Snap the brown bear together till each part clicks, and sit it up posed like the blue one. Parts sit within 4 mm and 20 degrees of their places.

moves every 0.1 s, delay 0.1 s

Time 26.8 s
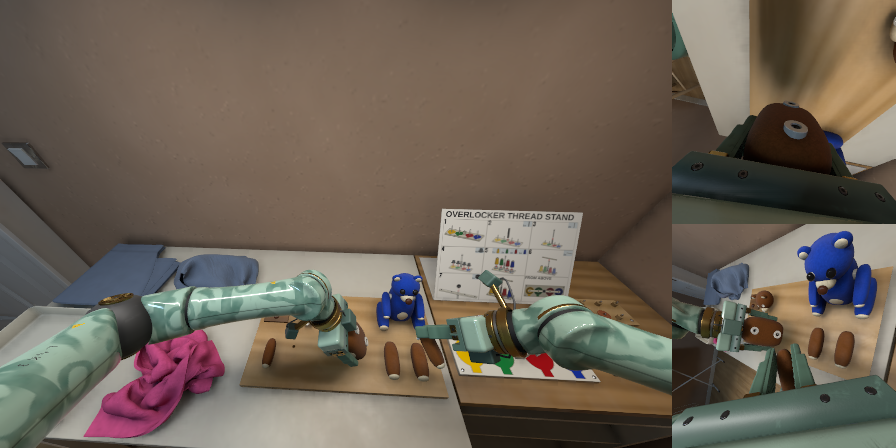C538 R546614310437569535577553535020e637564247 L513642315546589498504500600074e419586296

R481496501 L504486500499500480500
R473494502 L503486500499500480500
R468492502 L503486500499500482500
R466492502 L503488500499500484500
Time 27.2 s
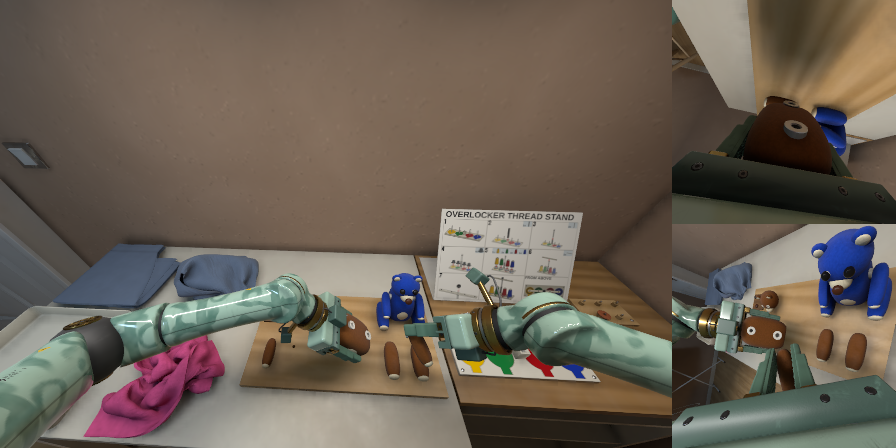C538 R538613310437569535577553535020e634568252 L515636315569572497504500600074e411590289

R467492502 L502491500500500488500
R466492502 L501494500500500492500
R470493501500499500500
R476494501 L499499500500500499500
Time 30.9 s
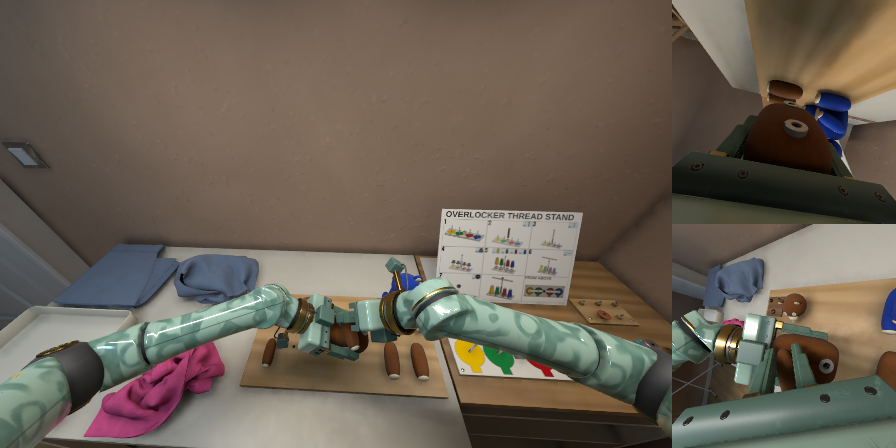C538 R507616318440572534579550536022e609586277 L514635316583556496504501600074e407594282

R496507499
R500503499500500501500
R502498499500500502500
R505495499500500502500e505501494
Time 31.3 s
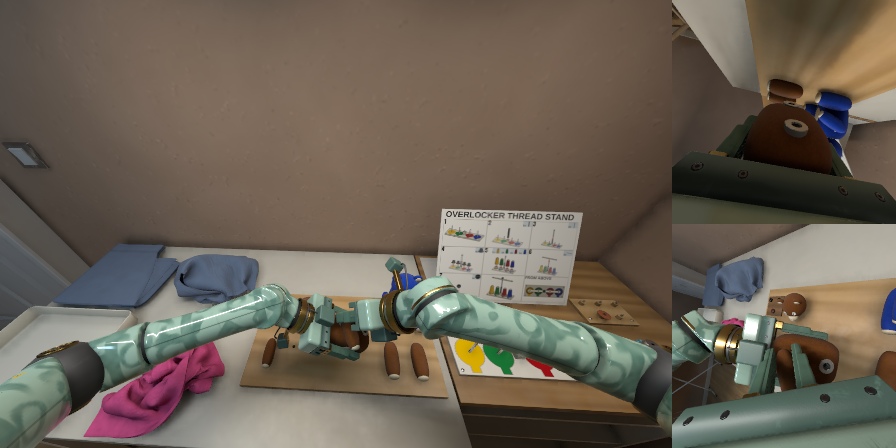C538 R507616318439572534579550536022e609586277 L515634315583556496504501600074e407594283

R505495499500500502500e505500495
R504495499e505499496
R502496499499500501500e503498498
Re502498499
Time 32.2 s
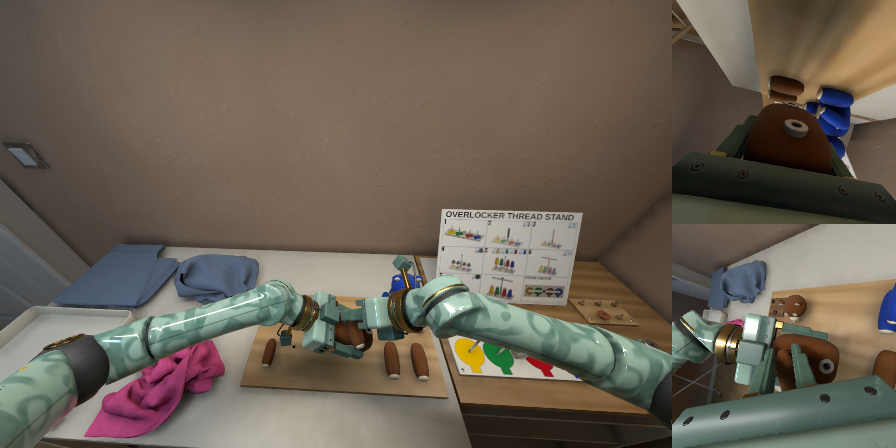C538 R509614318437570534578552535022e612585275 L516632315581558496504500600074e408593285

R501498499500500501508
hold
hold
R500499500
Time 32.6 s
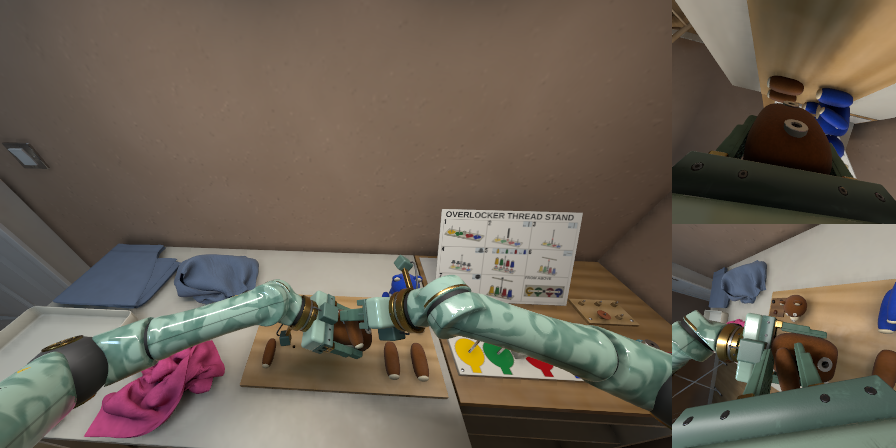C538 R510613318437570534577553535030e612585275 L516632316582557496504500600074e408594284

R502497500
R504493500
R508488499
R512483499
R518483500499501499500
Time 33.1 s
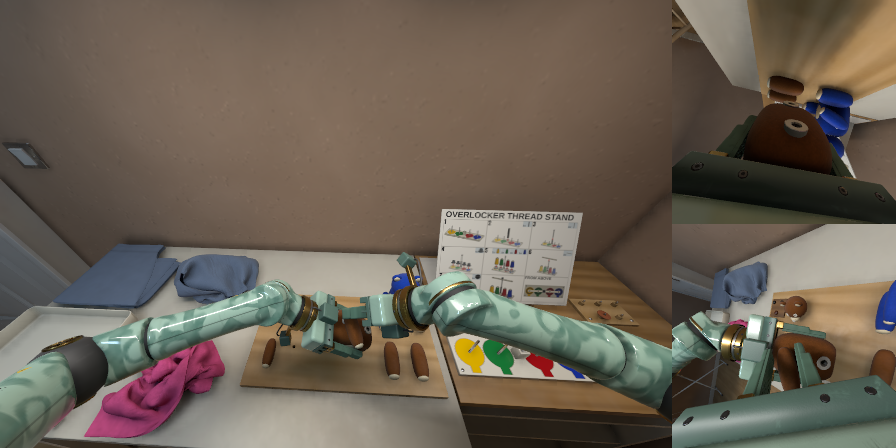C538 R511611318437569534577553535030e614583274 L516633316582557496504500600074e408594284

R523488499499502497519
R531499499498505494500
R537511499497507492500
R543522499496509490500
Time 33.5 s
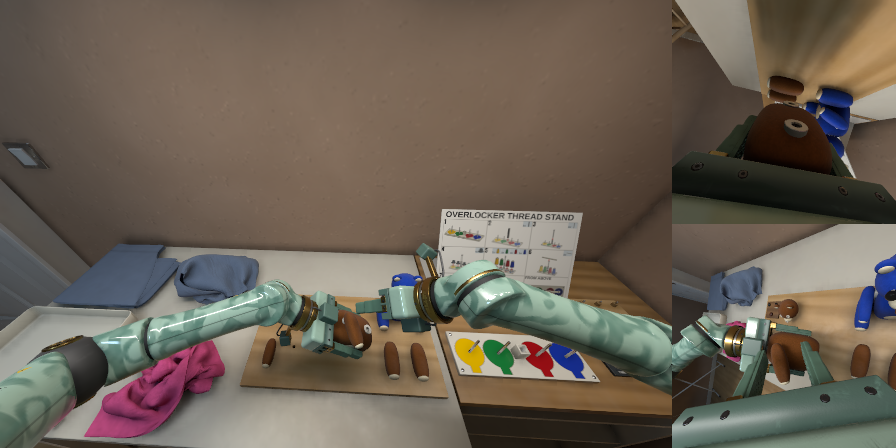C538 R521606318441573536581550532049e621577272 L516633316582557496504500600074e408594284

R546531499495510489500
R545536499495511488500
R541541499495511488500
R534545499496510489500
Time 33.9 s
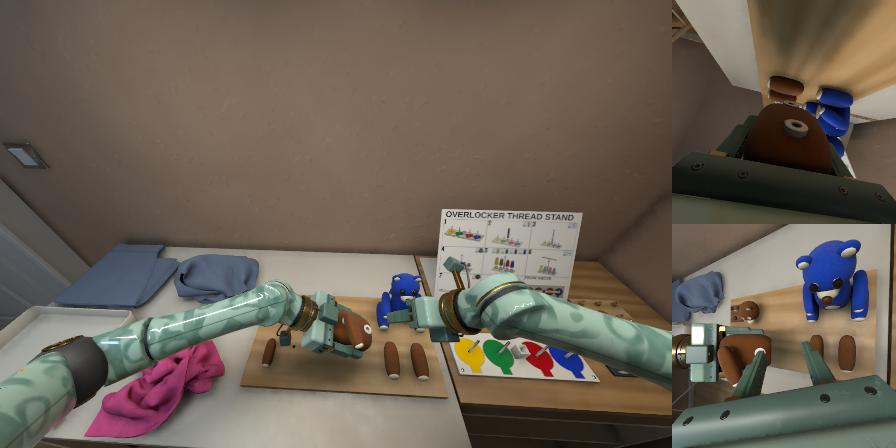C538 R542620318461584538592537514049e628574262 L516633316582557496504500600074e408594284

R530548498496509490500
R526547499497508491500
R523544499497507491500
R517533499498506493500
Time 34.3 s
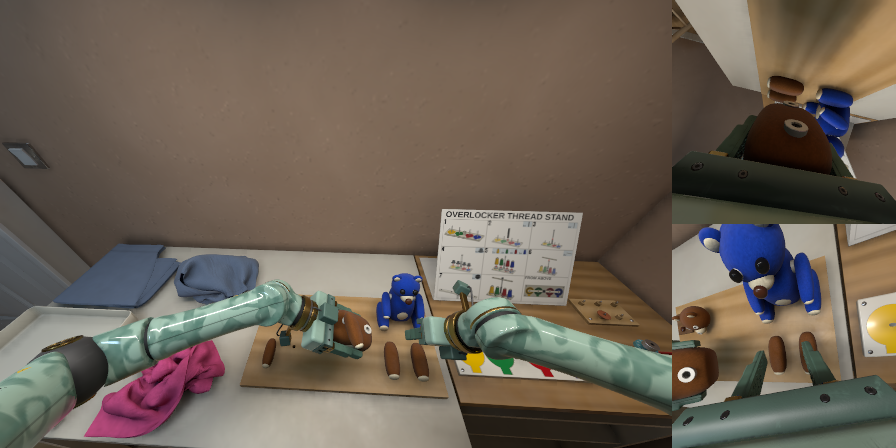C538 R554640317477590537597524501049e627579259 L516633316582557496504500600074e408593284

R511523498498504495500
R506511499
R502504499
hold
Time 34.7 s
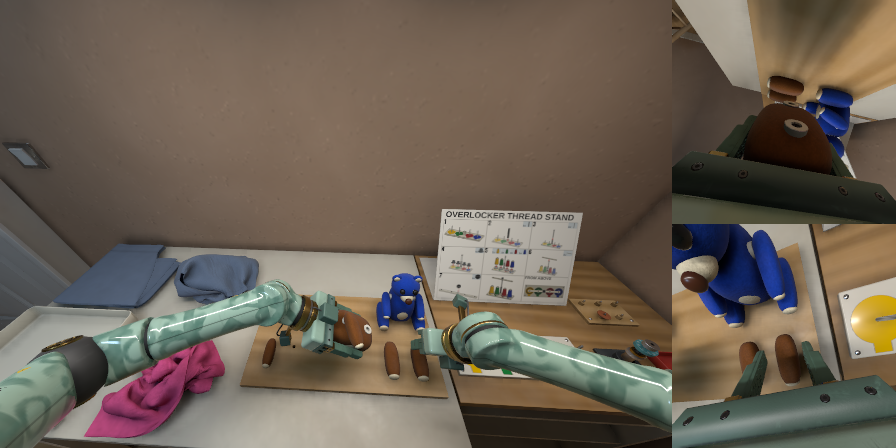C538 R558649317484592536598518496049e626581259 L516632316582557496504500600074e408593284

hold
R500499500
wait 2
R499503501
R498507503
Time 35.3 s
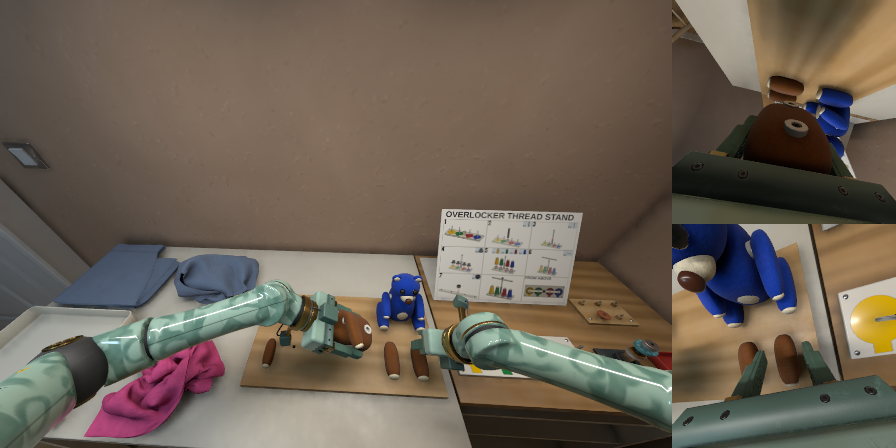C538 R558649317484592536598518496049e626581259 L516633316582557496504500600074e408594284

R497512505
R496516506500501500500
R496517507
R497515506
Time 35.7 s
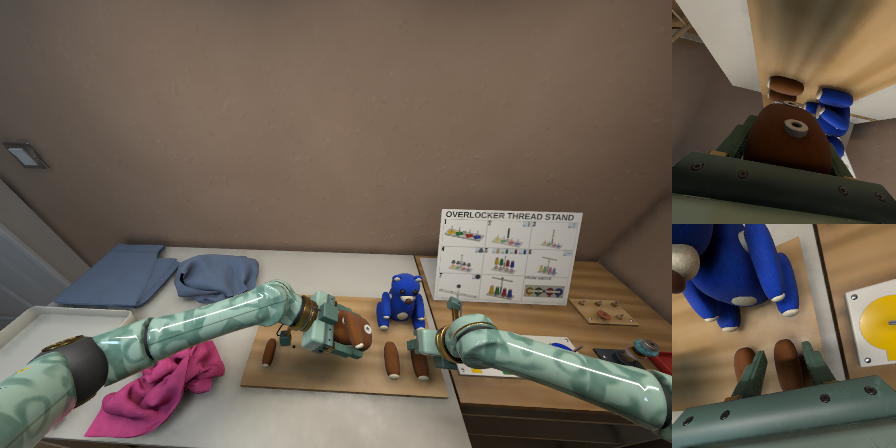C538 R556656320485592536598518495049e622585260 L516633316582557496504500600074e408594284

R498510504
R499506501
R500502500
hold
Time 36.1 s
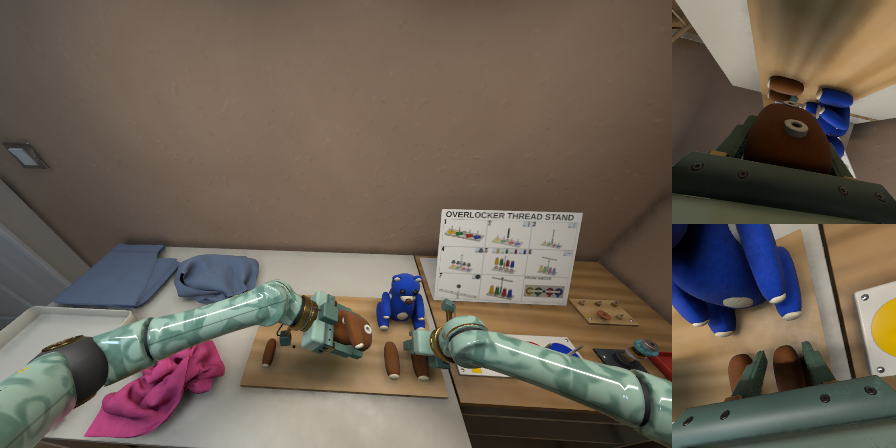C538 R556659321485592536598518495049e621587261 L516633316582557496504500600074e408594284

hold
R500499500500500499460
R500499500500500499460
R500500500500500500463
hold
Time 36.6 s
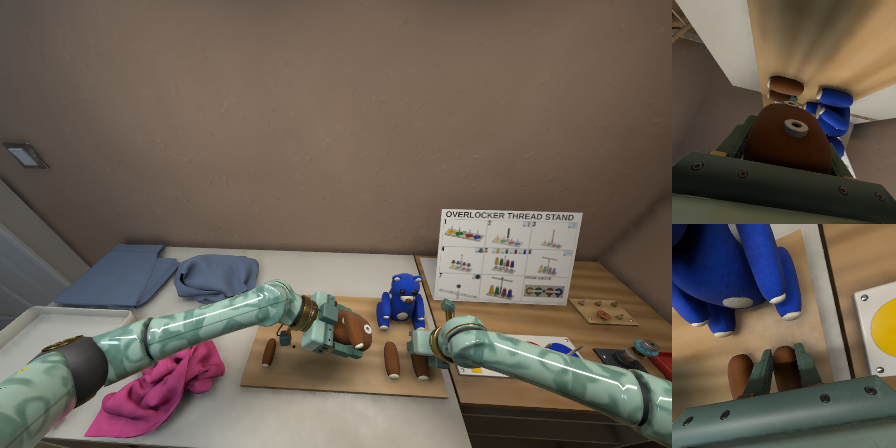C538 R556659321485592536598518495028e621587261 L516633316582557496504500600074e408594284

R500499499
R500496500
R500492500
R500487500
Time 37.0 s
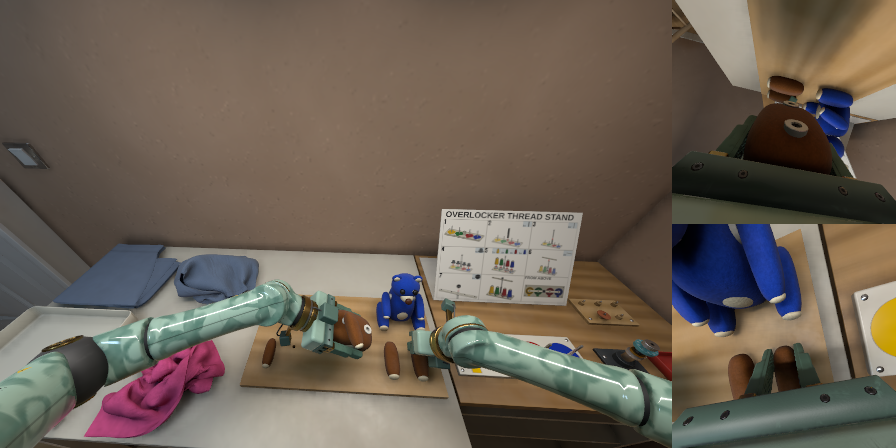C538 R556658321485592536598518495028e621586261 L516633316582557496504500600074e408594284

R498482499500500501500
R497477498500500503500
R492470496500500506500
R487462494500499510500
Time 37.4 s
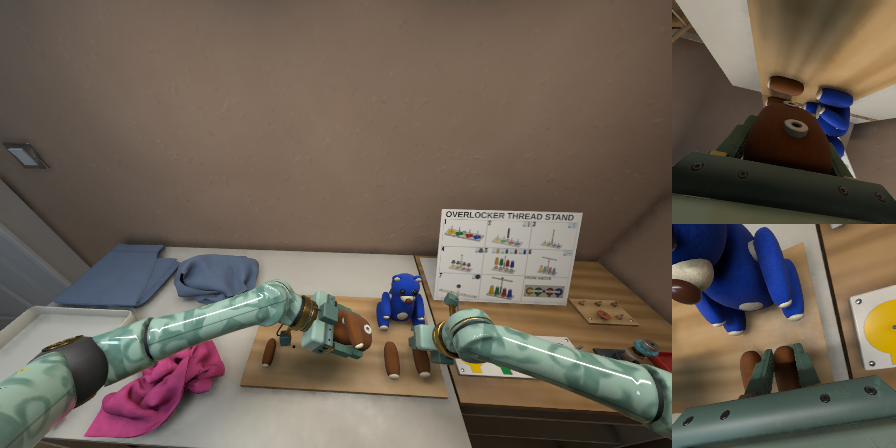C538 R555651321483592536598520495028e623583261 L516633316582557496504500600074e408594284

R482455492501499514500
R478452489501500517500
R474452488500500519500
R470456488500500520500
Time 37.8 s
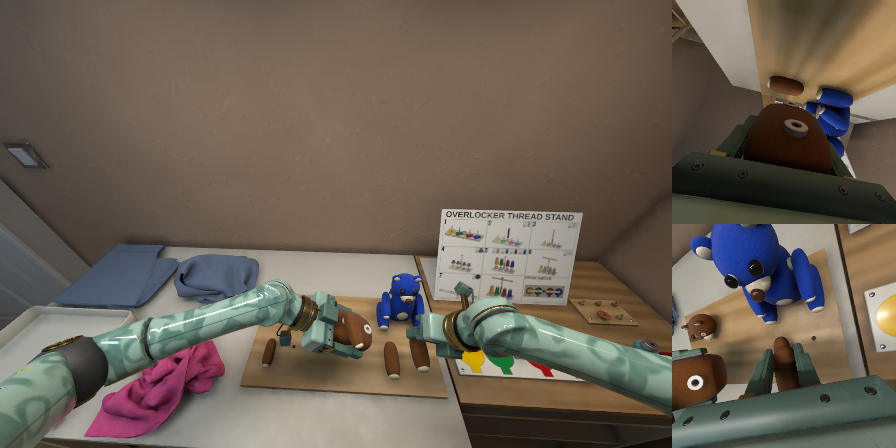C538 R549634318467587537593537495028e628577259 L516633316582557496504500600074e408594284

R467464489501500519500
R466472489501499518500
R469479491501499516500
R475486493500500513500
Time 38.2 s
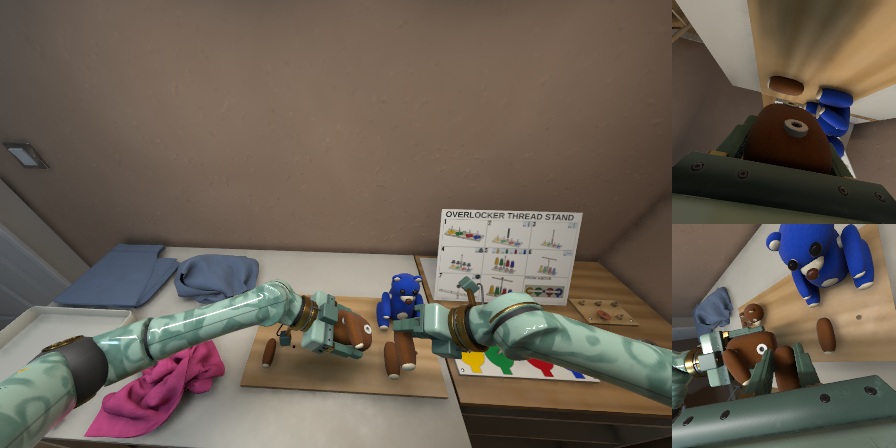C538 R535618313445575537579561496028e630575257 L516633316582557496504500600074e408594284

R484492496500500508500
R493496498
R498498499
hold
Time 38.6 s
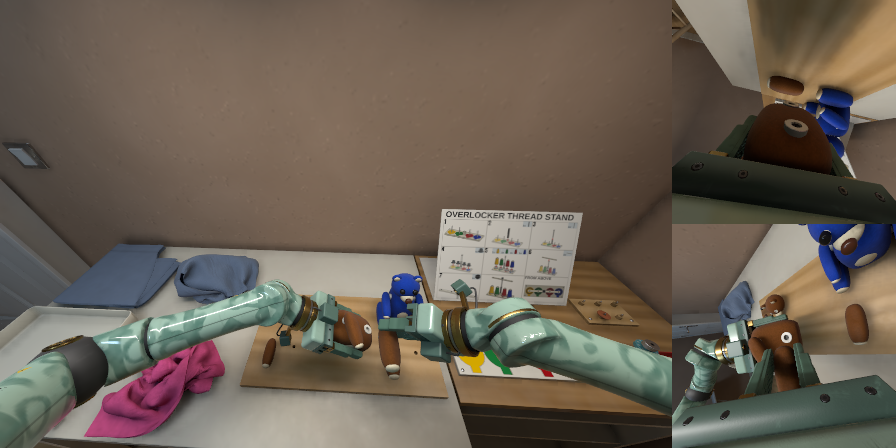C538 R528614311435567537571570497028e629577257 L516633316582557496504500600074e408594284

hold
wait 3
R499501502
R497502505
R495504509
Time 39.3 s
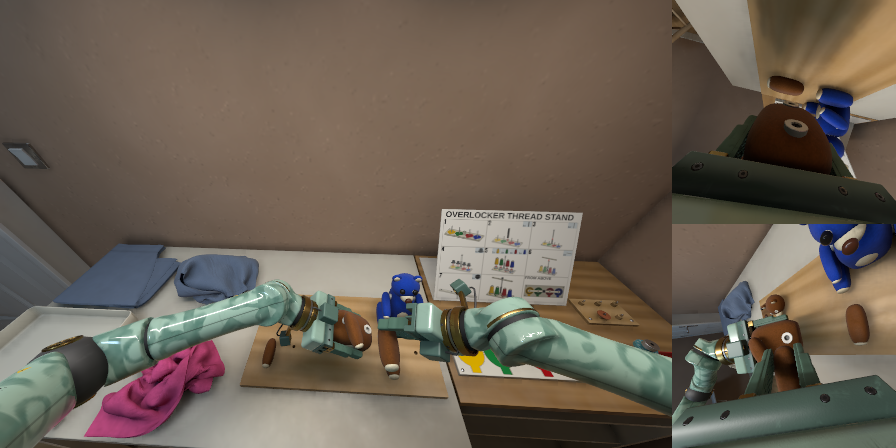C538 R528614311435567537571570497028e628577258 L516633316582557496504500600074e408594284

R494505512
R493507513
R493507511
R493508506501500501500
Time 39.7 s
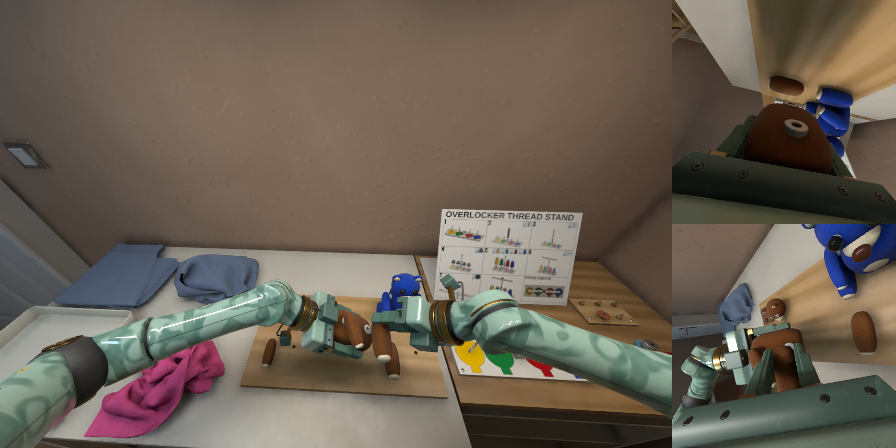C538 R525617316435567537571570497028e625580261 L516633316582557496504500600074e408594284

R494508502
R495508500500500500500
R496506500
R496505500
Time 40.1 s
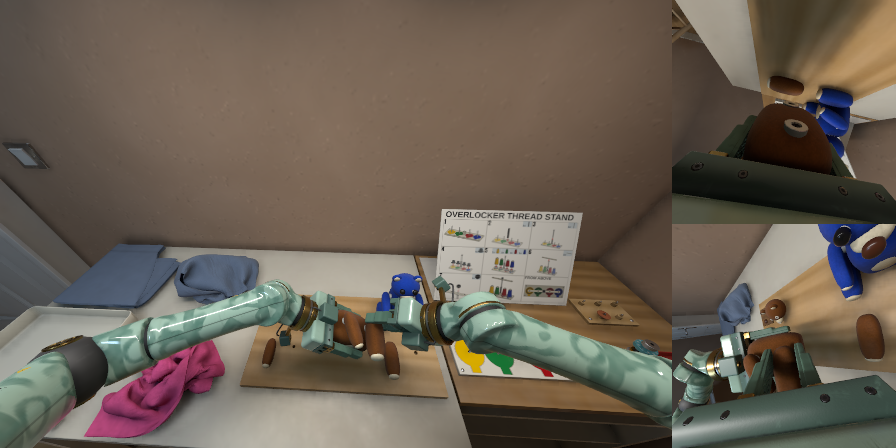C538 R523620318435567537571571497030e622583263 L516633316582557496504500600074e408594284

R497503499
hold
R499501499
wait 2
R497503499
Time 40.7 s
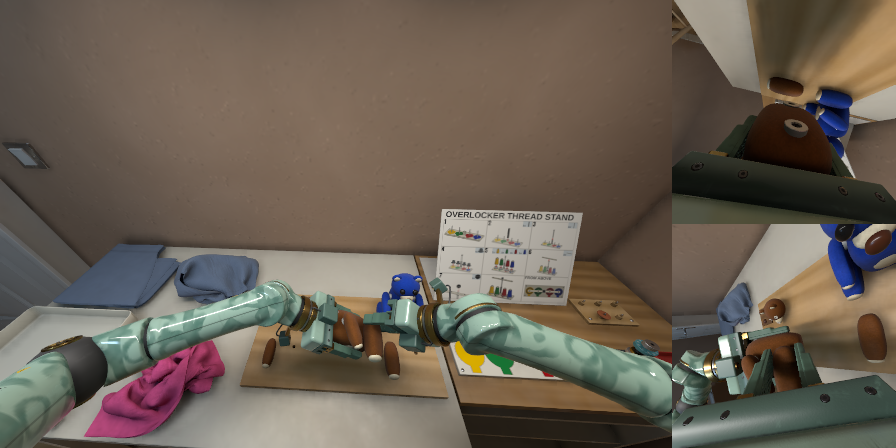C538 R522621318435567537571571497030e622584263 L516633316581558496504500600074e407593284

R495506499500500501500
R493510499500500502500
R492513499500500502500
R491514499
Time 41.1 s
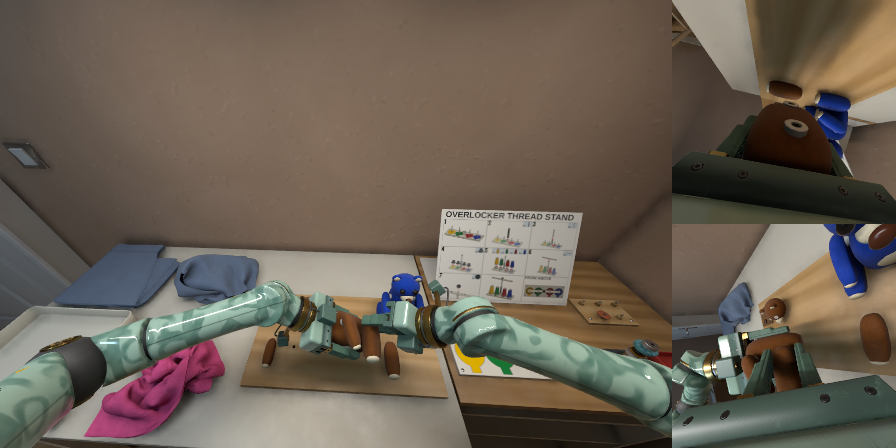C538 R521623318434565538569572497030e621586262 L514635316580560496504501600074e407593284

R491513499 L507491499
R492511499499500500500
R494508499
R497503499
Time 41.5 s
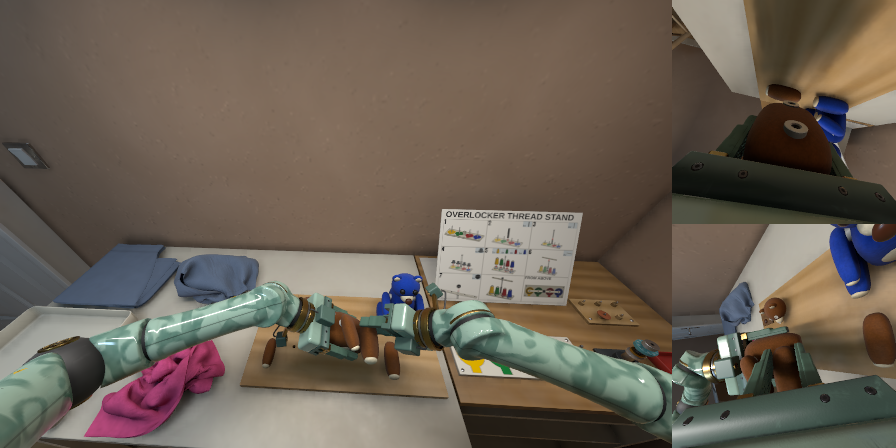C538 R520624318433564537568573497030e621586262 L513635316580560496504500600074e407593284

R500498498500500498500
R502494499500500498500
R503493499500500498500
R502493499
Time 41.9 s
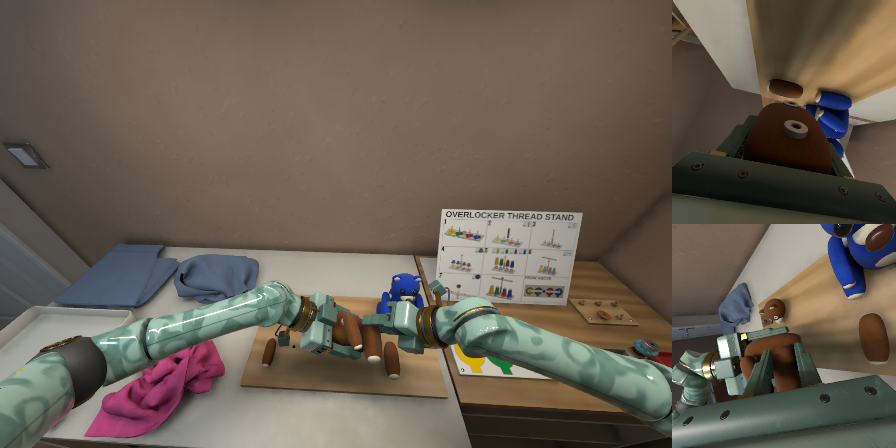C538 R522622318435566537570571497030e622585262 L515633316581558496504500600074e407593284

R501495499
R501496499
hold
hold
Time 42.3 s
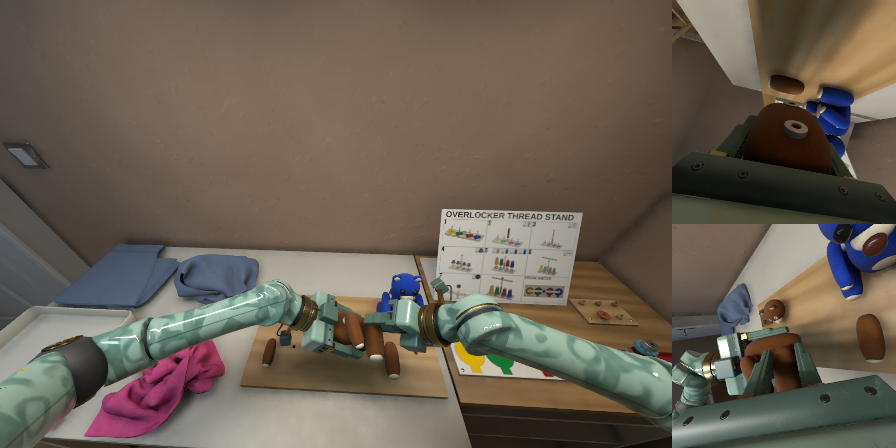C538 R523621318436567538571570497030e622584263 L516632315582557496505500600074e408594284

hold
R500498499500499501511
hold
hold
hold
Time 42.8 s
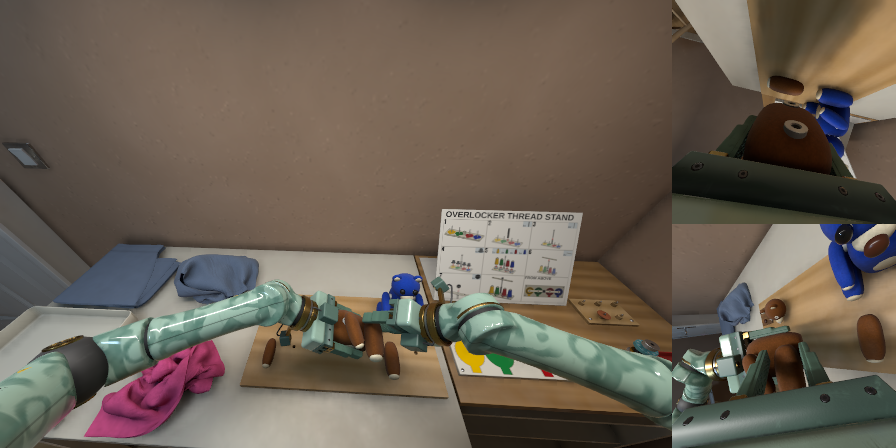C538 R523620318435566537571571498041e622583263 L516633316582557496504500600074e408594284

R501498500
R502496500
R506491500
R510485499
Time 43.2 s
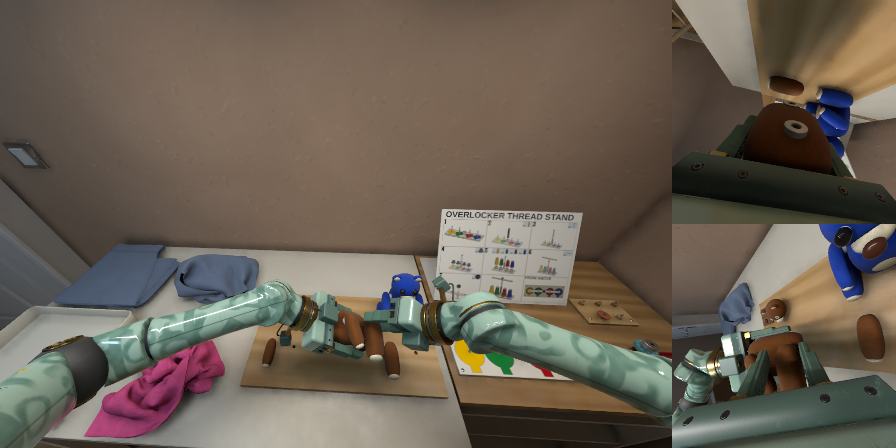C538 R523619318435566537570571498041e623583262 L516633316582557496504500600074e408594284

R514481499499501499500
R516481499498503499500 L500500500500500501500
R518485499497505500540 L499502500500500503500
R519491499495508500540 L497506501500500507500
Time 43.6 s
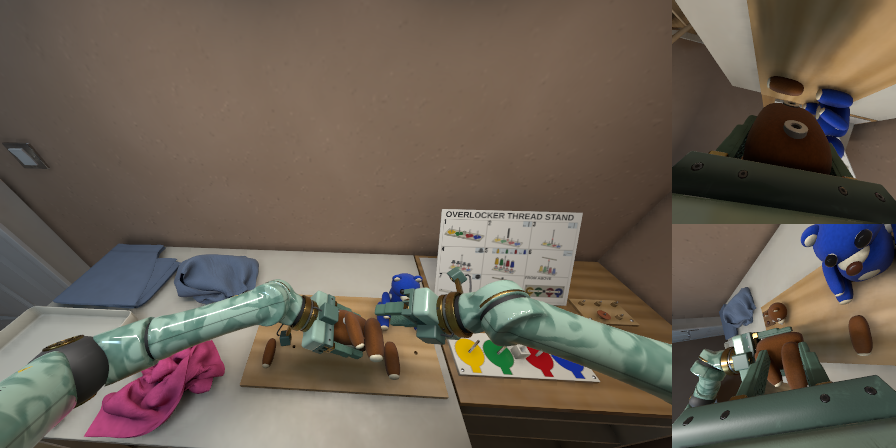C538 R529612317436567538571570494041e627577261 L516633316581558496504500600074e408593284

R520498498492512499540 L495509501501501511500
R520503498490515499526 L493512502501501515500
R521506498489516499500 L492514503501500518500
R521507498489516498500 L491515504501500520500
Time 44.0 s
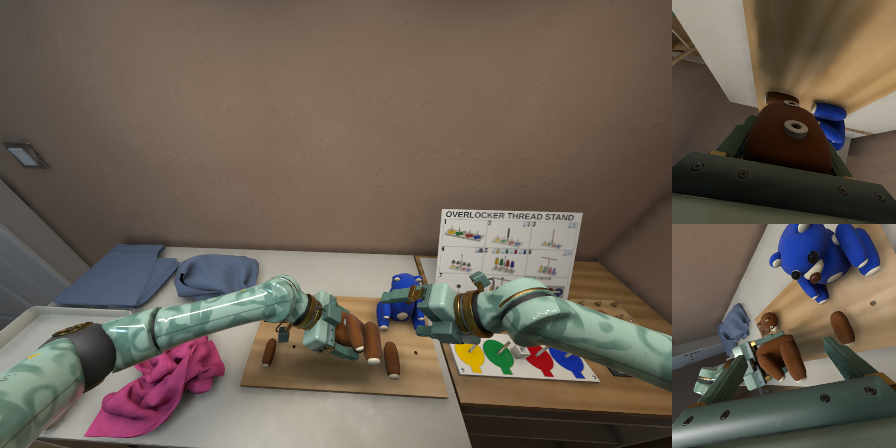C538 R538611317444572540568568473106e631572258 L514637316570571496505500600074e410591288

R521506497489516498500 L490515504501500520500
R521506497490516498500 L490515503501500520500
R521506497490516498500 L490514503501500520500
R521506497489516499500 L490514503501500520500
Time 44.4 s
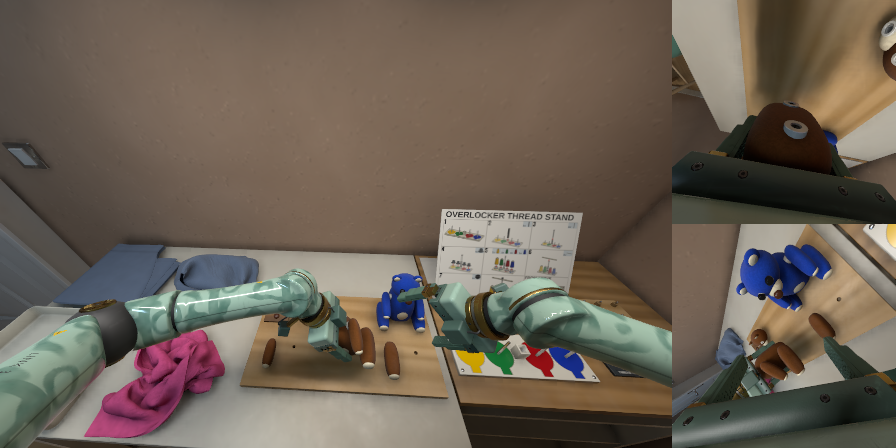C538 R547614316455580540560560448106e633570255 L510644318547588497505500600074e416586295

R521506497489516499500 L490514504501500520500
R520507497489516498500 L490513503501500520500
R520507496489516498500 L491512503501500519500
R521506496489516498500 L491512503501500517500
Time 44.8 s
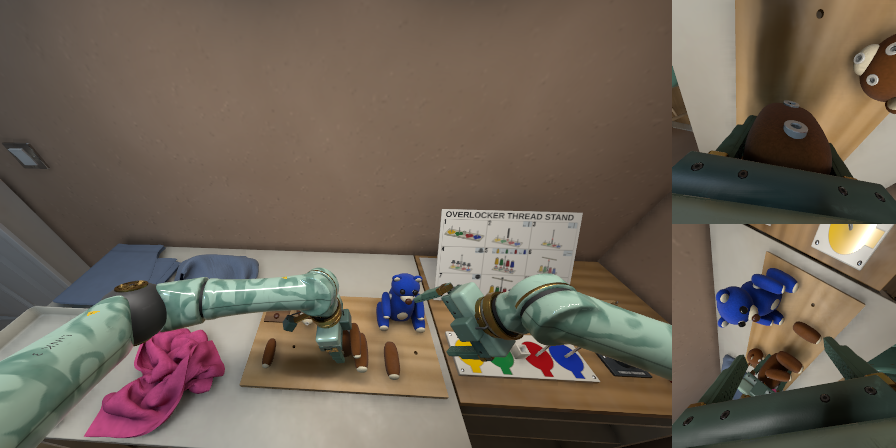C538 R555617315466587536546549426106e634567254 L505650320519598499504500600074e425582301

R521505496490516498500 L493512502501500514500
R520506496490516499500 L495512501501500510500
R520506496489516499500 L497511500500500506500
R521506496489516498500 L498510500
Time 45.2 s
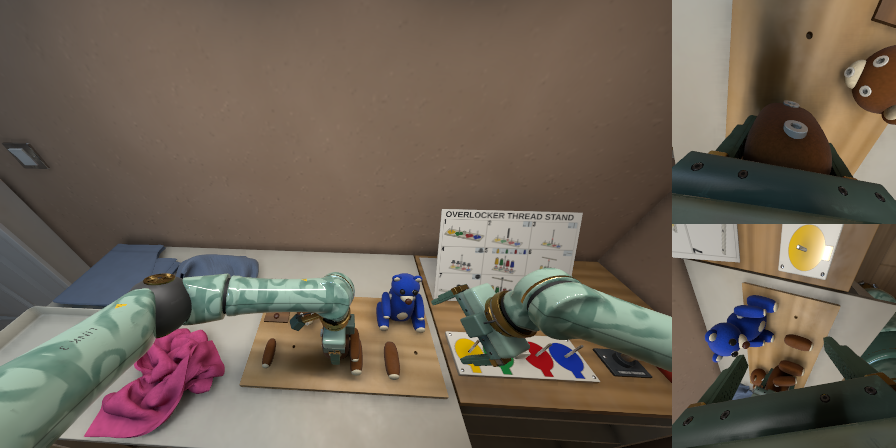C538 R564620313475592529527536411106e635565253 L503655321501600500504500600074e434581303

R520505496489516498500 L499509500
R519505495489516499500 L500506499
R517505495490514499500 L500503499
R515504497492511499500
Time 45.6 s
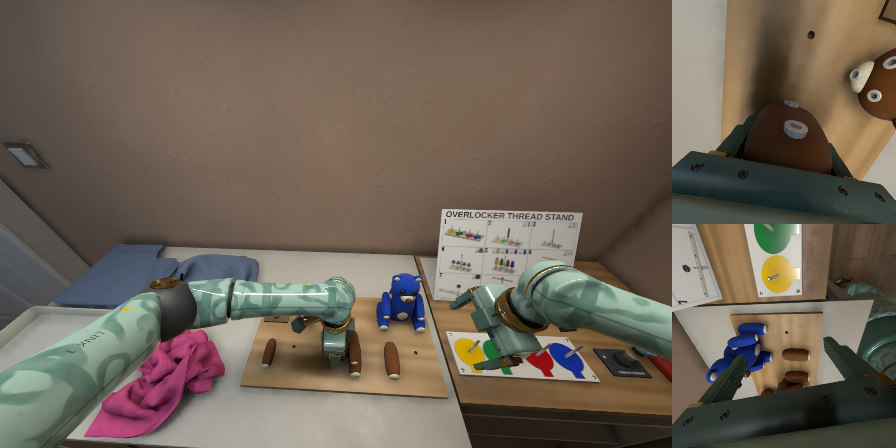C538 R573622311482597519506520402106e636563252 L502659321500600499504501600074e436583302

R510502498495508499500
R505501499497504499500
R502501499499502499500
hold
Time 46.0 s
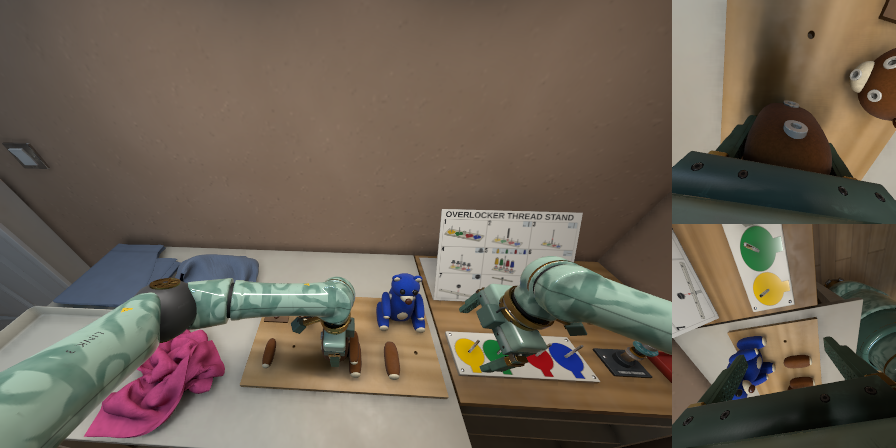C538 R576624311485598514496513401106e636562252 L502659321500600499504501600074e436583302

R500500499
hold
hold
L500501499500500500522
hold
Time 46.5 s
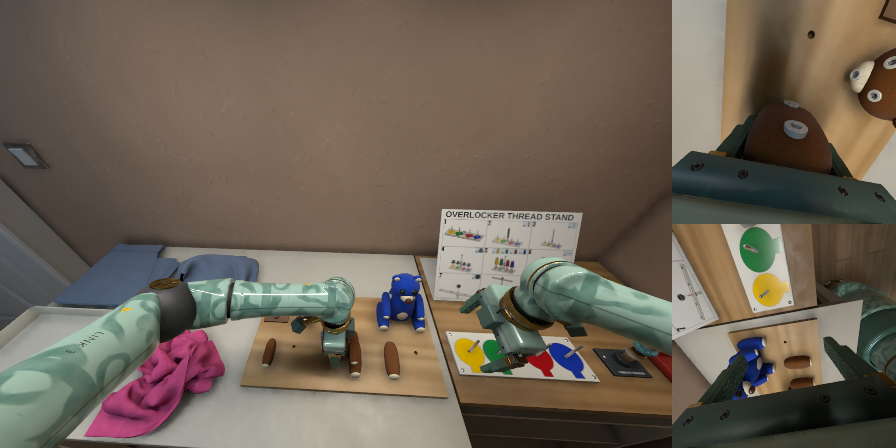C538 R576624311485598514496513401106e636562252 L502659321500600499504501600074e436583302

hold
hold
L500498500
L500492500
L500481500
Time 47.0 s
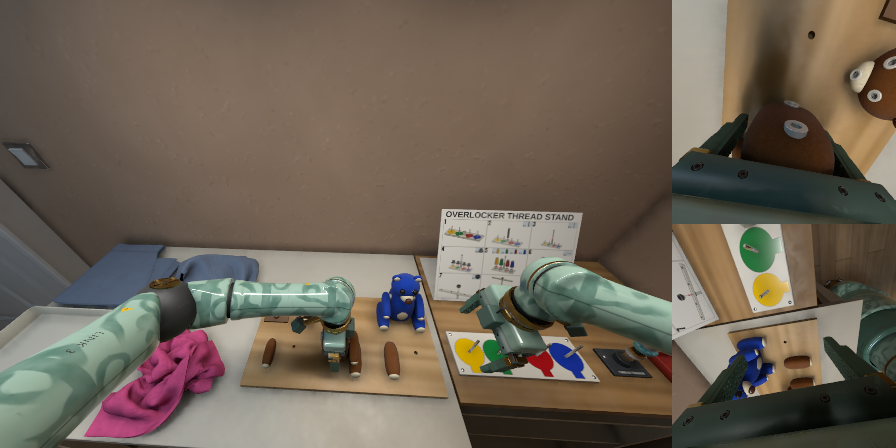C538 R576624311485598514496513401106e636562252 L502658321500600499504501600096e436583302

L500468499
L500459499500501501500
L501457499500502501500
L503462499500505502460
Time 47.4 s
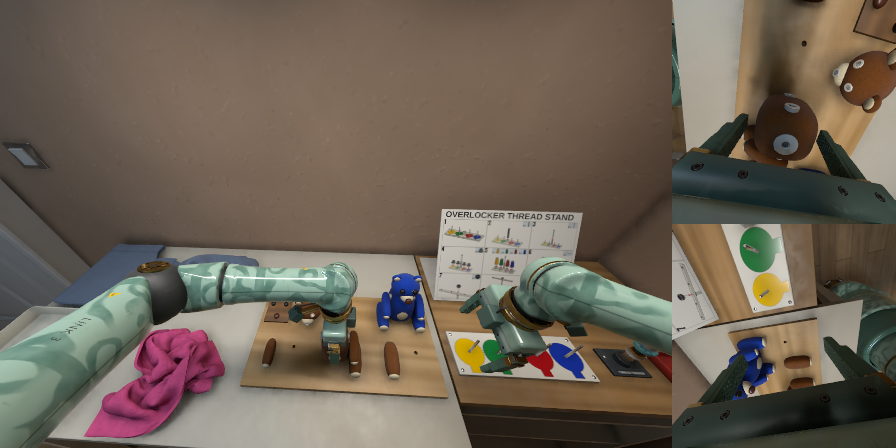C538 R576624311485598514496514401106e636562252 L503642321500600500506500600096e433573307

L505472499501509503460
L508482499501513503462
L511492499501516504500
L512497499502518505500
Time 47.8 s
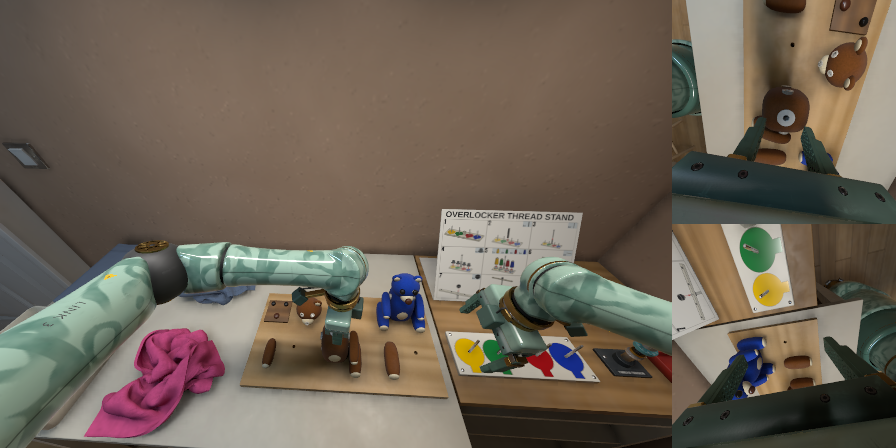C538 R576624311485598514496513401106e636562252 L505634320496600502520499598049e436568309

L511499499502519505500
L511499499502519505500
L511499499502519505500
L512499499502519504500
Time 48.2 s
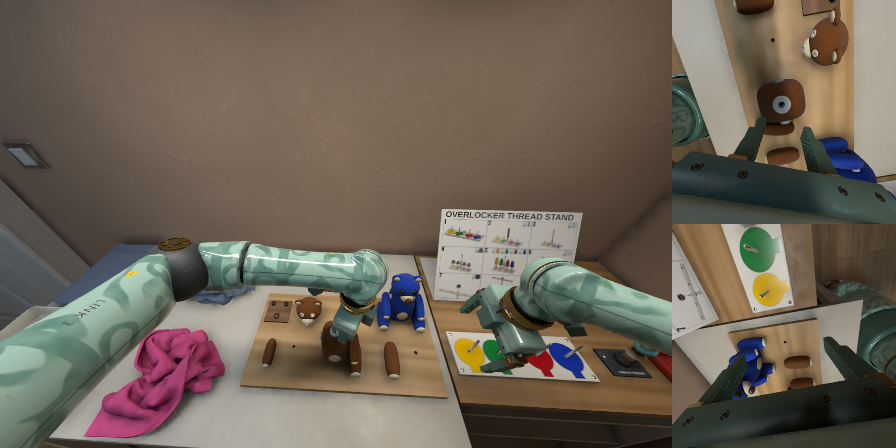C538 R576624311485598514496513401106e636562252 L510633320490599506546499589049e444567309

L512499500502518504500
L512499499502518504500
L512498499502519505500
L512498499502519505500
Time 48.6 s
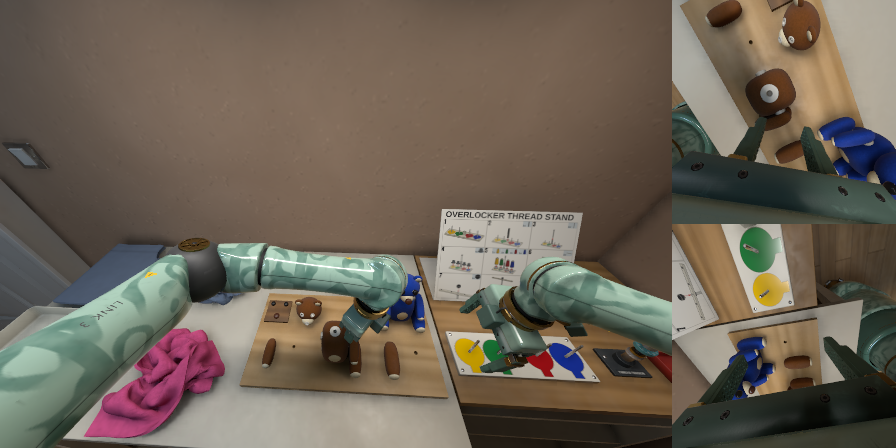C538 R576624311485598514496513401106e636562252 L516633320485598513571502570049e453567309

L512498500503519505500
L512499499502518504500
L513499499502519504500e514505496
L514501499502519504500
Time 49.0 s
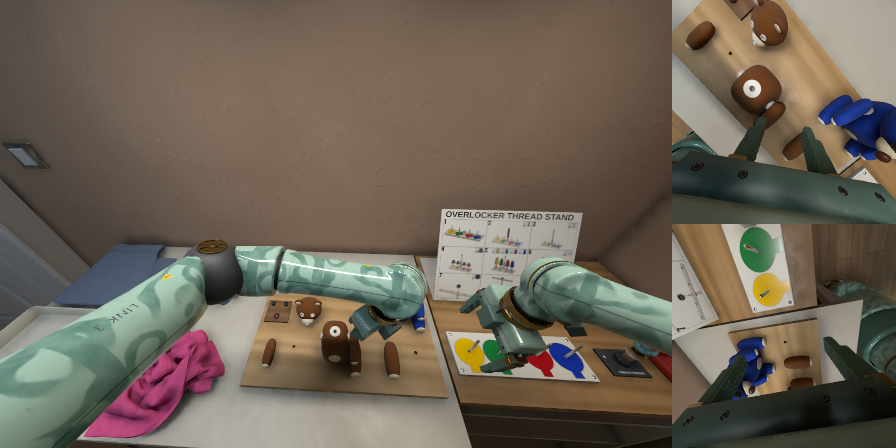C538 R576624311485598514496513401106e636562252 L520633320483597519585505552049e458567308

L516505499502518504500
L518512499502518505500
L521518499503519505500
L524522498503519504500
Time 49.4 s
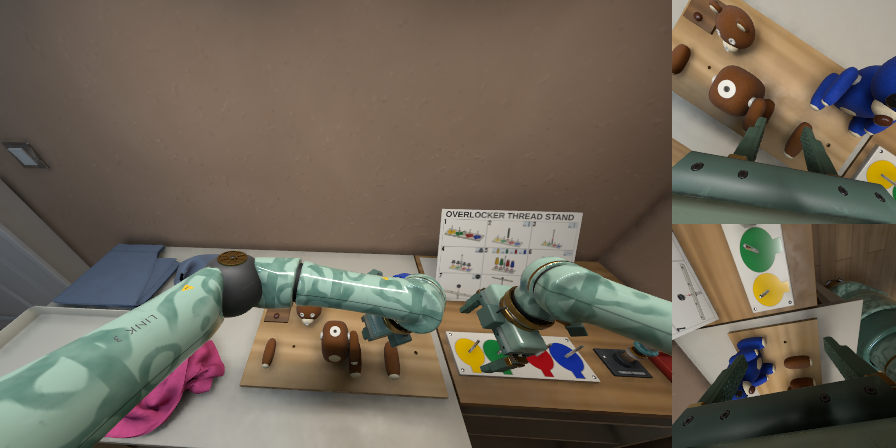C538 R576624311485598514496514401106e636562252 L528636320482595526596510527049e465570305

L525525497502518504500
L523524498502516503500
L519520498502513503500
L513514499502510502500
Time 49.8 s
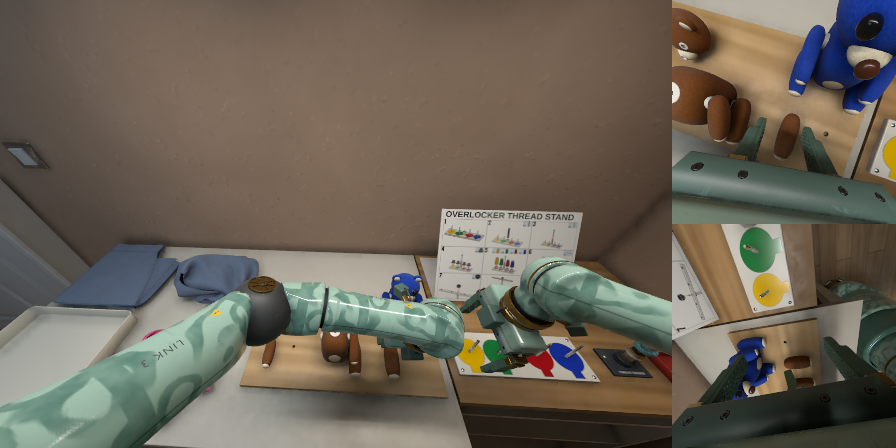C538 R576624311485598514496513401106e636562252 L537646319484593533599516503049e475576298

L507508499501506500500
L503503499
L501501500
L501500500500500500500
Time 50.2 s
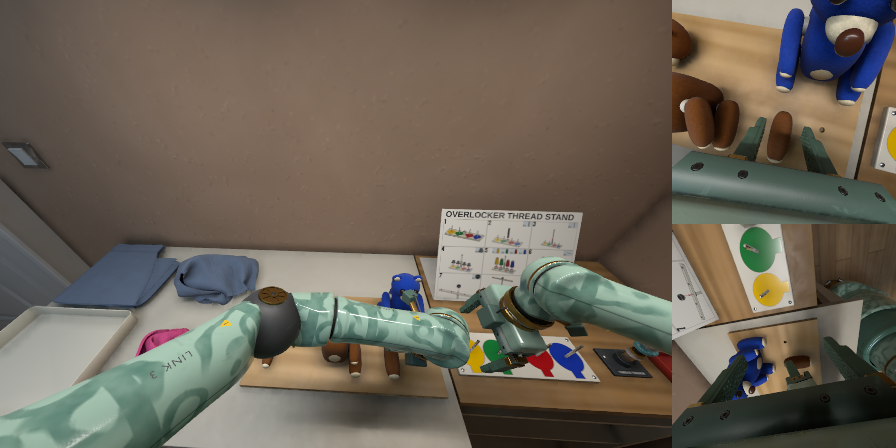C538 R576624311485598514496514401106e636562252 L540649319485593535598517495049e479578295

hold
hold
L499499500
hold
L499501500
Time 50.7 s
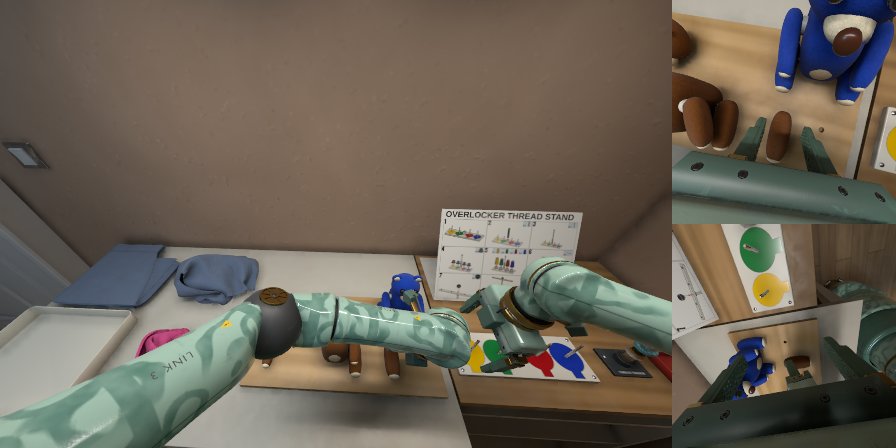C538 R576624311485598514496513401106e636562252 L540649319485593535598518495049e479578295

L499505501
L498510503
L497515505
L496517506
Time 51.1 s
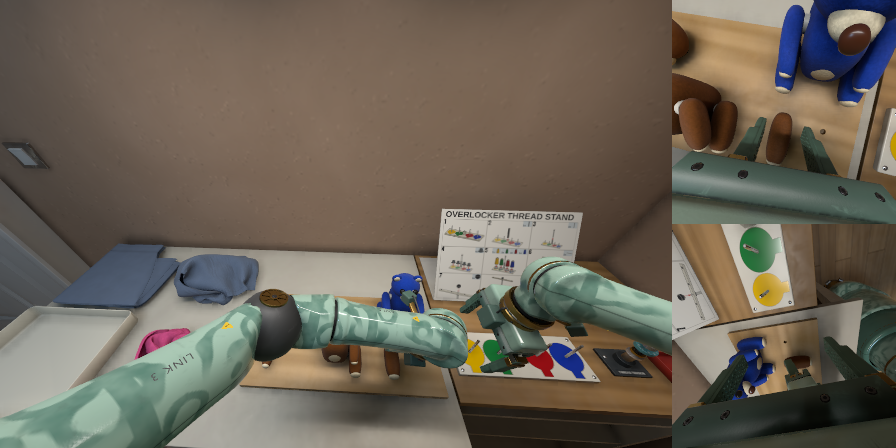C538 R576624311485598514496513401106e636562252 L540651319485593535598518495049e479579294

L496517506501500500500
L497513504
L499508502
L500503502
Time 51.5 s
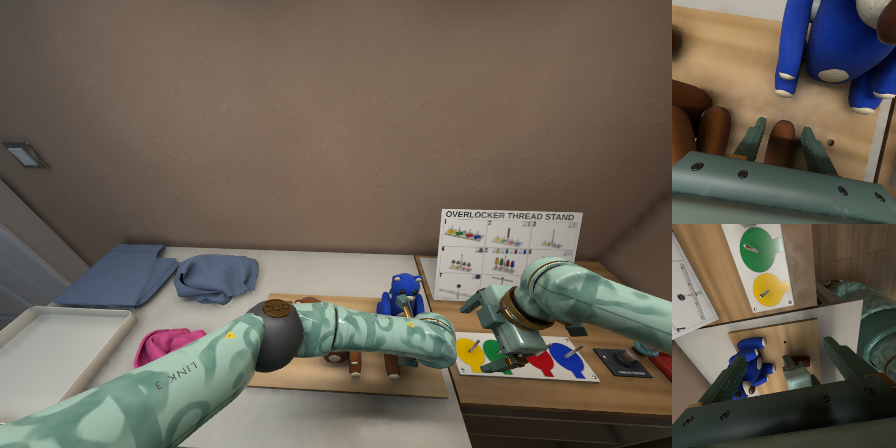C538 R576624311485598514496513401106e636562252 L538659322485592535598518496049e480582292

hold
hold
L500500499
hold
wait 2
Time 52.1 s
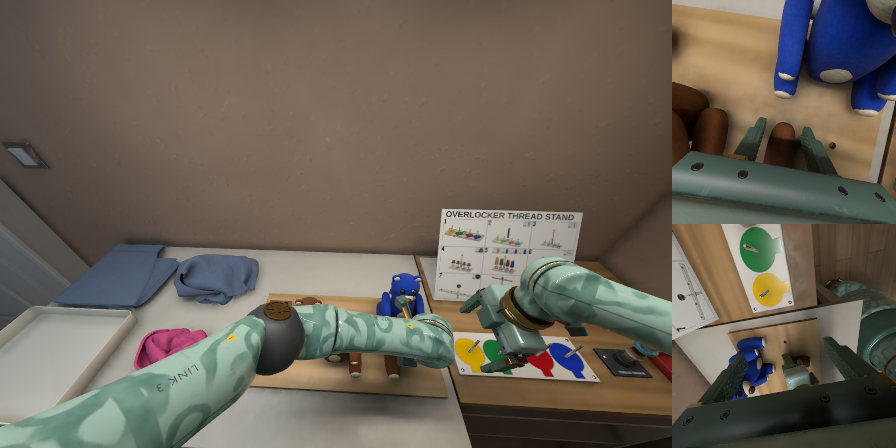C538 R576624311485598514496513401106e636562252 L538660322485592535598518496049e480583292

L500499500500500500460
L500499500500500500460
L500499500500500500463
hold
L499499499
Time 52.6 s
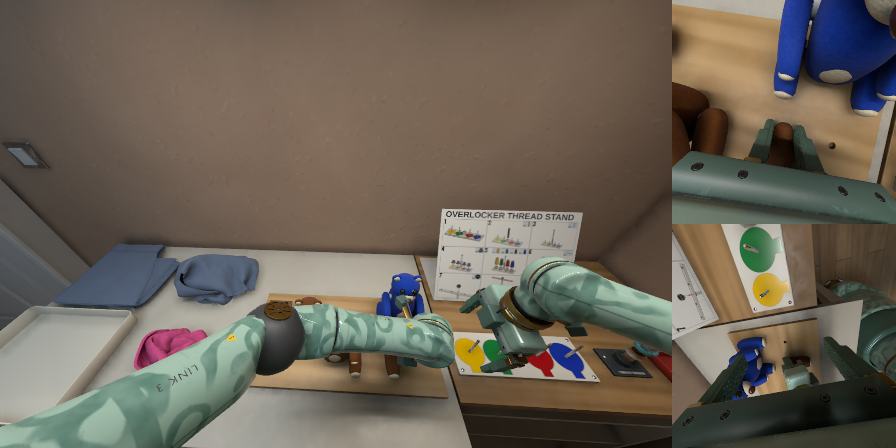C538 R576624311485598514496513401106e636562252 L538659322485592535598518496027e480582292

L499496499
L500492500
L500488500
L497483499
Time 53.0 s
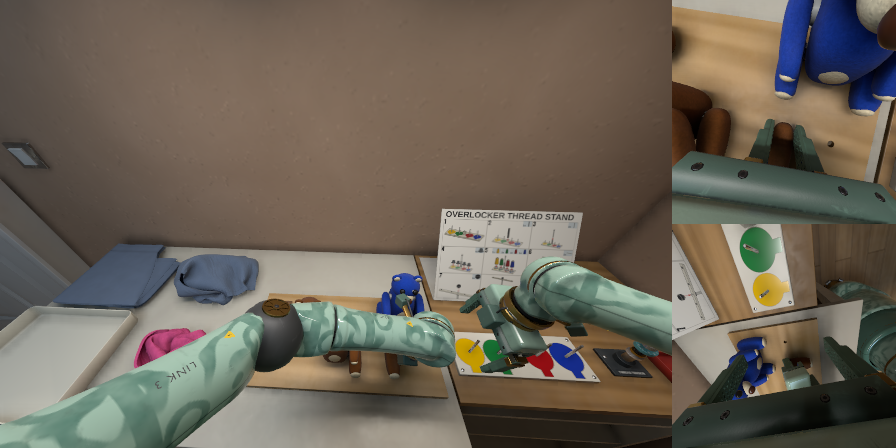C538 R576624311485598514496513401106e636562252 L538657322485592535598518496027e480582292

L494479498500500499500
R499499500 L488475496500500497500
R497499500 L479472493499500495500
R490500501499500500500 L471468490499500494500
